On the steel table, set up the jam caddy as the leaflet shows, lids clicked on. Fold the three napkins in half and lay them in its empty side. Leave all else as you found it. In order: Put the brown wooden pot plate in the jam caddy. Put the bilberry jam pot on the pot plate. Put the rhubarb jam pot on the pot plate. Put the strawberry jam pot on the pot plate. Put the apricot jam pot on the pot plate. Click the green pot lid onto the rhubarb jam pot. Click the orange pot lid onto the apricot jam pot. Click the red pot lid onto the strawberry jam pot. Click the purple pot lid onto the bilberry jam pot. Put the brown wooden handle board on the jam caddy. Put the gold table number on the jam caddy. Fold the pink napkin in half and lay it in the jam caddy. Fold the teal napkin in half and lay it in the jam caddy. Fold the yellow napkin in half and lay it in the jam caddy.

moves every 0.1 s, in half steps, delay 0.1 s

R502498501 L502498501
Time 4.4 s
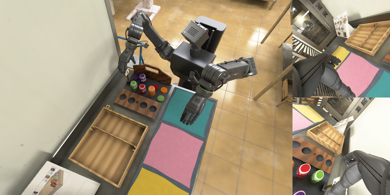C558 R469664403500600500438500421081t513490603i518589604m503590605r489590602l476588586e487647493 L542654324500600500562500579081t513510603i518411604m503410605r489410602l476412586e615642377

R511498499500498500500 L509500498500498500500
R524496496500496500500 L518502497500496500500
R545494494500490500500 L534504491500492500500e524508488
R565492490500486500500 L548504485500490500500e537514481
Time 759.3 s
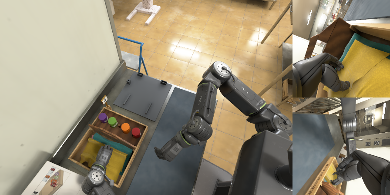C558 R510666285447581525452496412000t512537603i518544605m503541605r490542603l477543592e576635361 L441707289474593525464515408039t512487604i518436605m503435605r489435602l477433592e497666209

hold
L504504501496500501500t503508501i500496501m500498500r500497500l500498500e498490508
L503504503491500504500t503508501
L503504505486500506500i500495501r500498500
L503506503485500508500t503508500
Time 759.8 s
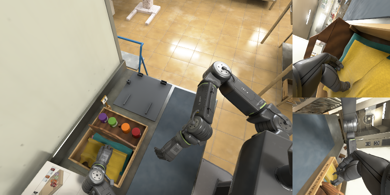C558 R510666284447581525452496412000t512537603i518544605m503541605r490542603l477543592e576635361 L441707290473594522463511408042t513489605i517436605m503434606r489433602l477432592e496663210

L503508503486500506500i500494500
L503506503488500505500t501501500i500498500m500501500r500502500l500501500
Lt500490499i500507499m500503499r500506500l500506500
L504504501t502469493i500518497m500508498r500507500
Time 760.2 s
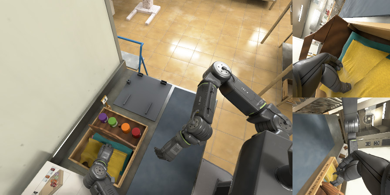C558 R510666285447581525452496412000t512537603i518544605m503541605r490542603l477543592e576635361 L441708290469594515463503407046t513492605i517432605m503434605r489434602l476432592e496662211

L504504501500500500500t505452481i500527493m500513496
L505502504t507452473i499530489m501517495r500506500l500506500
Lt504474485i499520493m501514497r500508500l500509500
L505500504t502486492i498516494m500509498r500508500
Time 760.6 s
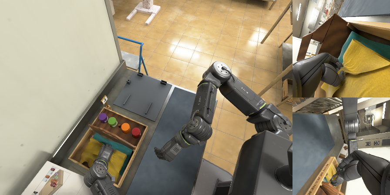C558 R509666284447581525452496412000t512537603i518544605m503541605r490542603l477543592e576635361 L441708290469594515463502407000t516458596i521449603m504446602r489442602l476440592e496662211

L505502504500500500500t500493498i496511497m499505500r500503500l501503500
Lt500508504i500501500m499499501r500498500l501498500
L505502504t499520507i499494501m500495501r500495500l500495500
L505502504t499521507i500494501m500496501r500497500l500497500
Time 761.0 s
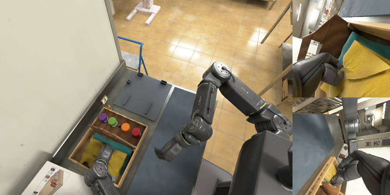C558 R510666284447581525452496412000t512537603i518544605m503541605r490542603l477543592e576635361 L442708291469594515463503407000t514459598i517449604m503447604r489446602l477444592e496662211

L505500504500500500500t499516505i501492502
L505500504t500505502i501496502m500502501r500502500l500502500
L503502503t501490498i500501500m500502499r500505500l500505500
L503502503t503476492i500509498m500505498
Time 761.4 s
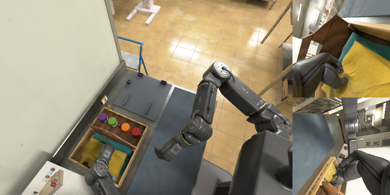C558 R510666284447581525452496412000t512537603i518544605m503541605r490542603l477543592e576635361 L442708292469594515463503407018t512476604i518446605m503444605r489444602l477442592e496662211

Lt504471488i500512496m500506497r500504500l500504500
L504502501500500500500t502484494i500508498m500504499
Lt501496499i500505499m500502500r500503500l500502500
Lt500500501i500503499m500501500l500502500
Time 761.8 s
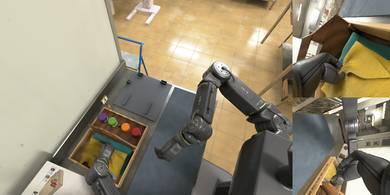C558 R509666285447581525452496412000t512537603i518544605m503541605r490542603l477543592e576635361 L442708292469594515463503407000t514461601i518449604m503448604r489448602l477447592e496662211

L502502501500500500500t500502501i500502500m500501501r500503500l500502500
Lt500504502i500501500l500502500
Lt499504502m500500501
Lt499504501r500501500l500502500
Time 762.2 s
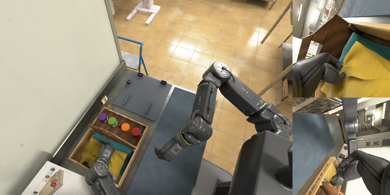C558 R510666285447581525452496412000t512537603i518544605m503541605r490542603l477543592e576635361 L442708292469594516463503407002t514464602i518450604m503448605r489451603l476449592e496662211

Lt500503501i500499501r500501500
Lr500501500
Lt500502501
L502502501t500503501r500499500l500499500
L504502501i500501501m500503500l501498500
L503502503t500495498i500502499m500502499r500501500l501501500
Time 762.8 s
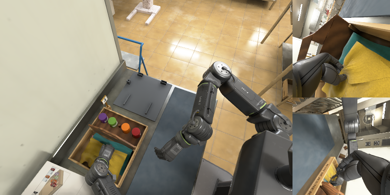C558 R510666284447581525452496412000t512537603i518544605m503541605r490542603l477543592e576635361 L443708292470594516463504407006t513468604i517450605m503448605r489452603l476451592e496662212

L503502503t503478490i500510496m501506497
L503502503t506463476i499519490m501511495r500503500l500503500
Lt508459466i499525486m501513493
L504500501m500512494
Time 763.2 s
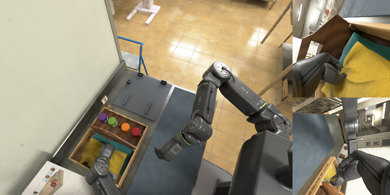C558 R509666284447581525452496412000t512537603i518544605m503541605r490542603l477543592e576635361 L443708293469594516463504407000t513463602i518452604m504452603r489454603l477452592e496662212

hold
L504500501t509461466r500501500l500501500
L504498501i499527485m501512495
L504494501t509461466
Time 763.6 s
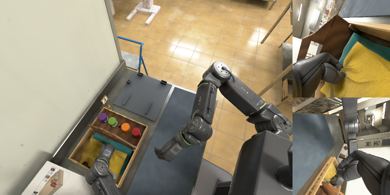C558 R509666284447581525452496412000t512537603i518544605m503541605r490542603l477543592e576635361 L443708293469594515463503407000t512462602i517451604m502453603r489455603l477453592e496662212

L502490501t509460466r500501499l500501500
L502484501i499528485r500501500
L502478501r500501500l500501500
L502474499l500501500
